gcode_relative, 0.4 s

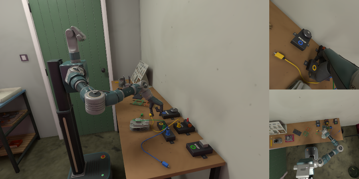R 571 -325 79, -6 -16 -99, 100 -8 -4, 19, tips 15 23 124, 15 71 126, 6 43 74, -10 40 66, -21 39 60. Base. Camera 292 -1148 581, 15 93 -35, 98 -18 -5

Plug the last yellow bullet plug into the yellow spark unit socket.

G91 G1 X-10.0 Y33.0 Z-7.6 A16.4 B-2.0 C-1.2 S19.0
